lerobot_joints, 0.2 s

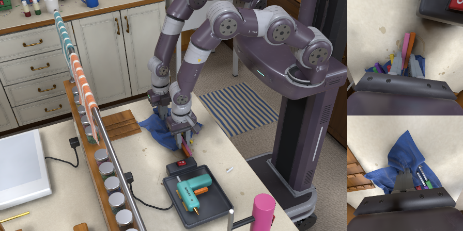R joints -15 49 26 78 4 27 -80, 485 -69 815, 0 4 -100, -100 -2 0, 2. L joints -11 54 11 93 0 23 -78, 474 107 819, -1 0 -100, 100 2 -1, 21. Torso joints 726. Base. Camera 823 1033 1780, -25 -72 -64, -93 36 -4
{"right_j1.pos": -14.8, "right_j2.pos": 48.5, "right_j3.pos": 26.0, "right_j4.pos": 78.0, "right_j5.pos": 4.3, "right_j6.pos": 26.9, "right_j7.pos": -79.9, "right_grip.pos": 2, "left_j1.pos": -11.1, "left_j2.pos": 53.8, "left_j3.pos": 10.5, "left_j4.pos": 93.1, "left_j5.pos": 0.2, "left_j6.pos": 22.9, "left_j7.pos": -78.2, "left_grip.pos": 22, "t1.pos": 726.1, "forward.pos": 0.0, "left.pos": 0.0, "turn_left.pos": 0.0}

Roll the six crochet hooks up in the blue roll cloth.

{"right_j1.pos": -14.4, "right_j2.pos": 48.3, "right_j3.pos": 26.1, "right_j4.pos": 78.3, "right_j5.pos": 3.7, "right_j6.pos": 26.7, "right_j7.pos": -79.9, "right_grip.pos": 0, "left_j1.pos": -11.1, "left_j2.pos": 53.8, "left_j3.pos": 10.5, "left_j4.pos": 93.1, "left_j5.pos": 0.2, "left_j6.pos": 22.9, "left_j7.pos": -78.1, "left_grip.pos": 0, "t1.pos": 726.1, "forward.pos": 0.0, "left.pos": 0.1, "turn_left.pos": 0.0}
